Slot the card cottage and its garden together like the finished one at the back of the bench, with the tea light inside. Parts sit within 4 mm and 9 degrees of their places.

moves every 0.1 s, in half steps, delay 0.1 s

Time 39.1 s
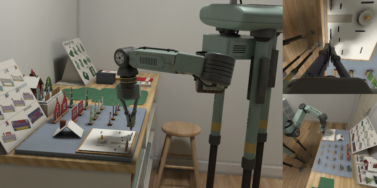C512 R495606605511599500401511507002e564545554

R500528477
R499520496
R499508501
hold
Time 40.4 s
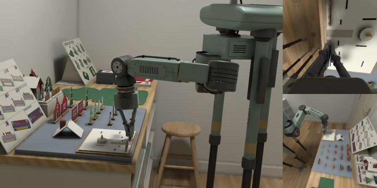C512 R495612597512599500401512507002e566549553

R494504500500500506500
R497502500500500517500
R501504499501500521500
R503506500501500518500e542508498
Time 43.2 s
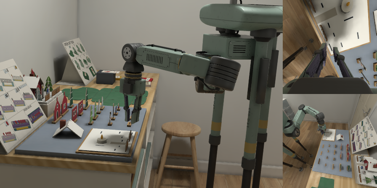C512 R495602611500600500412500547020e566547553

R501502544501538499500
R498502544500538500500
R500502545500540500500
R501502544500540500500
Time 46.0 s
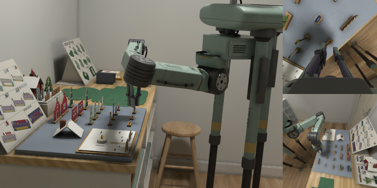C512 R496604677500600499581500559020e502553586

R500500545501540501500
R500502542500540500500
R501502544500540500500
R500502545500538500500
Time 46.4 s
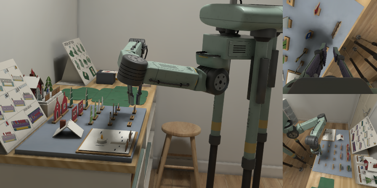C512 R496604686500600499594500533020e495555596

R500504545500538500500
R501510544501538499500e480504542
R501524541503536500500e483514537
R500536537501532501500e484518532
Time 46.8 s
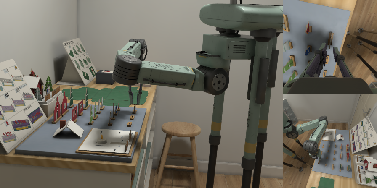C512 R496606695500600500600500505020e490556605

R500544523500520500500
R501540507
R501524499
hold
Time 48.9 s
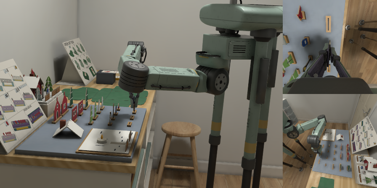C512 R496606679502600500600498493002e497560592

R501494395e583498407
R501496395499500496500e588494419
R499498394499500496500e598482423
R501498395499500496500e597496433
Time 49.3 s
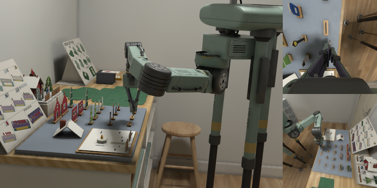C512 R496605656505600500600495493002e515557572

R501500395499500496500e599488444
R501500395497500494500e601478451
R499500397497500494500e594488461
R501502395499500496500e595486468
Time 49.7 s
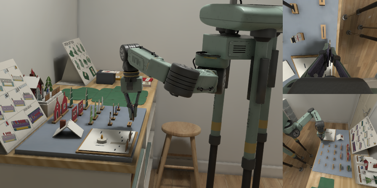C512 R496605634509600499599491493002e536555559

R501508404499500496500e586480477
R499512414e568494484
R499520448499500499500e540508489
R500528477
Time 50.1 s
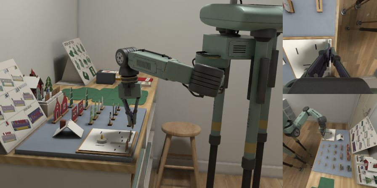C512 R496607615511599500599489494002e554553554

R500520497
R500508500
hold
hold
R499506501
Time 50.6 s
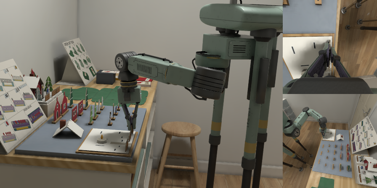C512 R496610613512599499599488494002e556555553

R499512501
R496512501
R494506500
R492504500
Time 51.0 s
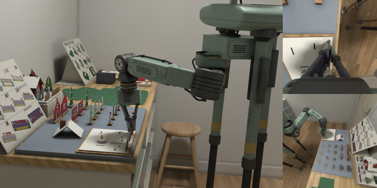C512 R496612614512599499599488494002e555556553

R492504500
R497504500501500510500
R500504500503500520500
R503506500503500520500
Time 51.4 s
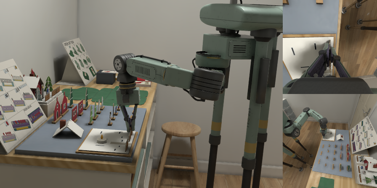C512 R495612614510599499599490493002e556556553

R503506500501500513500
R503508500
R501506501500500503500
R500504500
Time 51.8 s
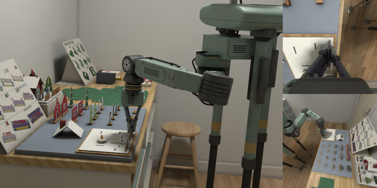C512 R496613614500600500600500493002e562559552

hold
hold
R500502500500500500510
R500502500500500500508
hold
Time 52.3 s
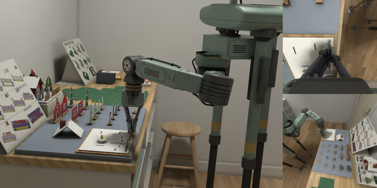C512 R496614614500600500600500493004e562559552

hold
hold
hold
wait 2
R500482500500500500506
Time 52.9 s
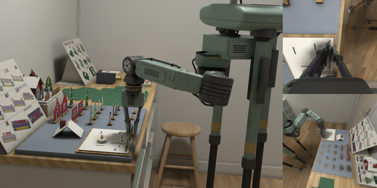C512 R496614614500600500600500493014e562559552

R500464503
R494442514e486464506
R487428530e469450511
R476432555e438448519
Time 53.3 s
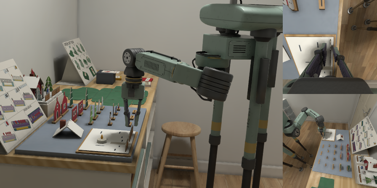C512 R496605616500600500600500493020e561555552

R468446576e413452529
R461460589e402456537
R460470596e399458546
R458480597e401464553
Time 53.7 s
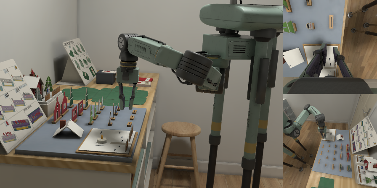C512 R489594632500600500600500493020e545545558

R458486597e405468560
R458490597e410474563
R457494599e413480569
R460510593e422490569
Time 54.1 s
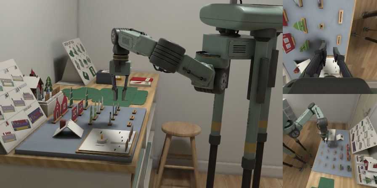C512 R480591652500600499600500493020e524537571

R463530585e430502563
R477558554e452520536
R490578521e474530511
R499572501
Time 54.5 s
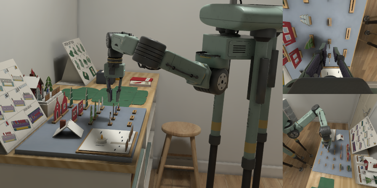C512 R474599667501600499600499493020e509537584

R501548499
R500524500
hold
hold
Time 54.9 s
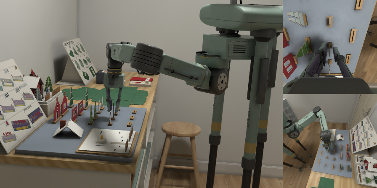C512 R474608667500600500600500493020e508542583

hold
R500500500500500500480
hold
hold
hold
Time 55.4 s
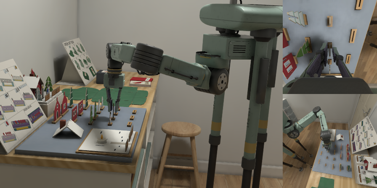C512 R474608667500600500600500493011e508542583

hold
hold
hold
hold
R500490500
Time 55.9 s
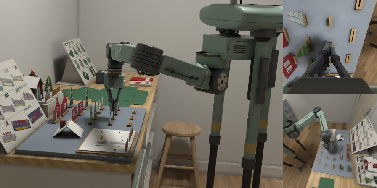C512 R474608667500600500600500493002e508542583

R500474500
R503462480
R507460448e544484462
R512470415500500497500e563494444
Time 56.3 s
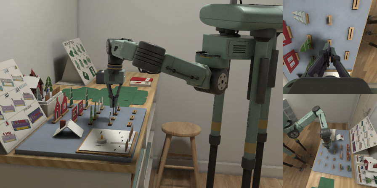C512 R474602664500600500600500493002e509541582

R514480397500500494500e574504436
R514490394500500494500e575512440
R515494393500500494500e577516444
R516496391499500496500e580514450
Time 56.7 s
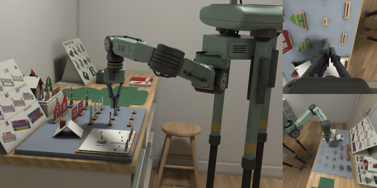C512 R477598643503600501600498493002e524541570

R516500391497500494500e577516455
R515500393497500494500e575514462
R514500391499500496500e572518468
R515500393499500496500e570516474
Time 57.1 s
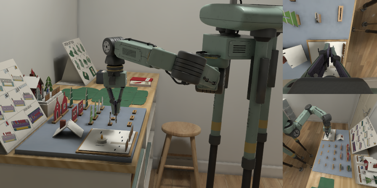C512 R480598620506600500600494493002e541545560

R515502393499500496500e568514478
R515504393499500496500e565506484
R514504391499500496500e561482493
R515506395499500496500e554478498
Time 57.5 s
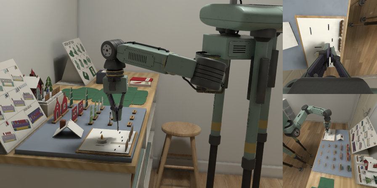C512 R484599597509600501599491493002e555548555

R515510401499500496500e544496496
R511520422e528512495
R505528459499500499500e513514496
R502526487
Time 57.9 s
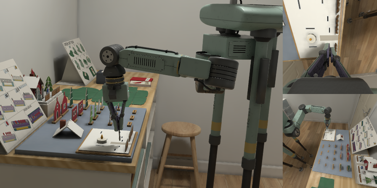C512 R486602579512599501599488494002e565547554

hold
R500504500
hold
hold
R499506501
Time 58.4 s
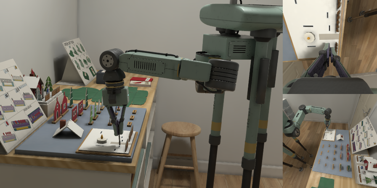C512 R486604578512599500599488493002e566548553

R499514501499500499500
R499512501
R496506501
R492504500
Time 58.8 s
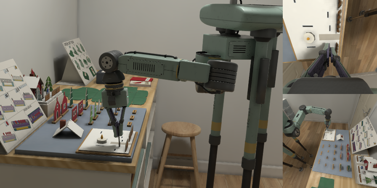C512 R486606578512599499599488494002e565549553

R490504501500500503500
R499504501500500511500
R504504501501500521500
R508506500503500523500
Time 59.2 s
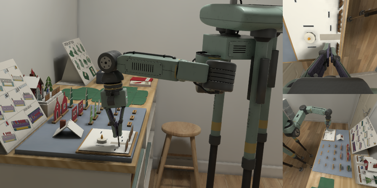C512 R485606578511599499599489494002e565549553

R507508499501500516500
R503512500501500507500
R500508500
hold
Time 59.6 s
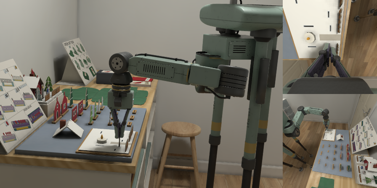C512 R487607578500600500600500494002e573552552

R500502500
hold
hold
R500502500500500500510
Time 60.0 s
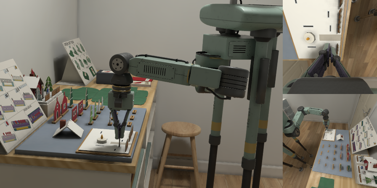C512 R487608578500600500600500494002e574553552

R500502500500500500508
hold
hold
hold
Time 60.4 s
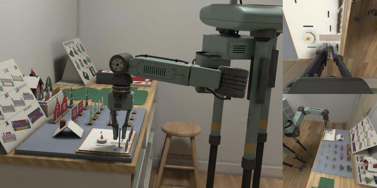C512 R487608578500600500600500494014e573553552

hold
R500482500500500500506
R499460501e499476504
R496432507e496460507
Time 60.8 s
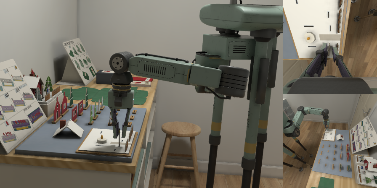C512 R487605578500600500600500494017e574552552

R494414520e487454510
R487424549e469456511
R477450579e450462512
R470476597e438468514
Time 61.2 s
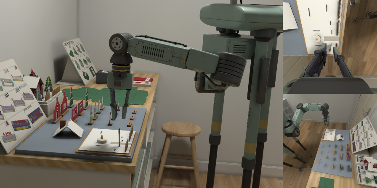C512 R485590585500600500600500494020e570544554

R469494606e429474516
R469502606e425480518
R468504610e419480523
R468504607e419478529
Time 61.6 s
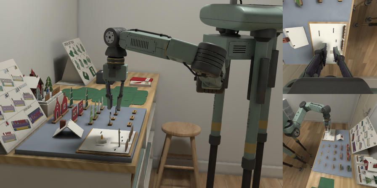C512 R479588608500600499600500493020e556538558

R471502607e416486532
R469500609e405512532
R468502607e404516539
R467504609e408504549
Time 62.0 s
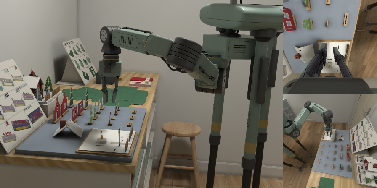C512 R472589630500600499600500494020e537535564

R468502607e417488559
R468502610e412506562
R469502606e412522564
R469502609e417516573
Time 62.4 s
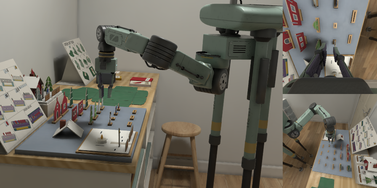C512 R465589653500600499600500494020e518536577

R469502609e430500580
R468502610e436496586
R469508606e443498587
R472534592e451512576
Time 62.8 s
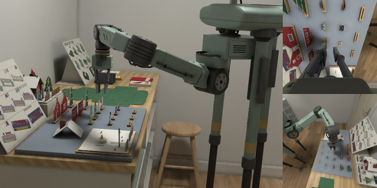C512 R459590676500600499600499494020e501537594

R477562573e461528555
R485586545e471540531
R496592518e483544506
R499576501e492536494
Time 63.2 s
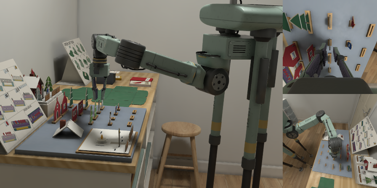C512 R455604690500600499600500494020e492542607

R500552497e496526493
R501526499e500510494
Re501502496
R499500499
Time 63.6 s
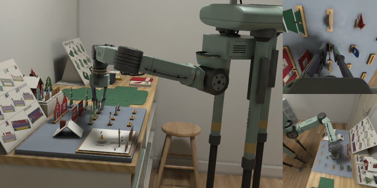C512 R455613690500600500600500493020e491547607

hold
R499500499500500500480
hold
hold
hold
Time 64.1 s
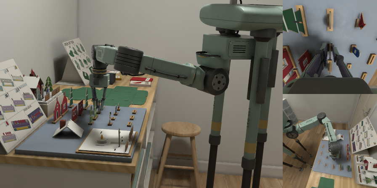C512 R455613689500600500600500493013e491547607

hold
hold
R500496500
R500482500
